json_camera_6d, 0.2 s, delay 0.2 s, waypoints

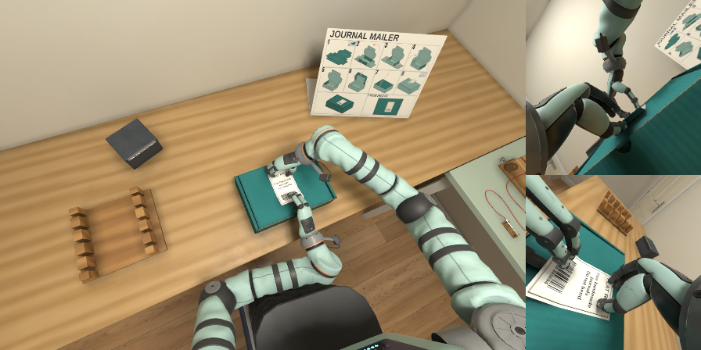R 56 -4 748, -8 37 93, -100 1 -9, 31, tips 15 17 105, 18 62 105, 4 60 105. L 93 73 708, -37 -49 79, 18 80 58, 19, tips 13 -22 104, 17 -54 105, 3 -54 105. Base. Camera 774, 9 -37 -93
{"right": {"position": [0.056, -0.004, 0.748], "rotation": [0.040, 0.929, -0.367, -0.996, 0.008, -0.089], "gripper": 0.031, "thumb": [0.015, 0.017, 0.105], "index": [0.018, 0.062, 0.105], "middle": [0.004, 0.060, 0.105]}, "left": {"position": [0.093, 0.073, 0.708], "rotation": [0.913, -0.353, 0.203, 0.179, 0.796, 0.578], "gripper": 0.019, "thumb": [0.013, -0.022, 0.104], "index": [0.017, -0.054, 0.105], "middle": [0.003, -0.054, 0.105]}, "base": [0.000, 0.000, 0.000]}

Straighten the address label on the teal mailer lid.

{"right": {"position": [0.057, 0.000, 0.758], "rotation": [0.038, 0.929, -0.367, -0.996, 0.006, -0.087], "gripper": 0.031, "thumb": [0.013, 0.020, 0.105], "index": [0.018, 0.064, 0.106], "middle": [0.003, 0.062, 0.106]}, "left": {"position": [0.101, 0.089, 0.698], "rotation": [0.914, -0.349, 0.206, 0.174, 0.797, 0.578], "gripper": 0.018, "thumb": [0.013, -0.024, 0.104], "index": [0.017, -0.054, 0.105], "middle": [0.003, -0.053, 0.105]}, "base": [0.000, 0.001, -0.001]}
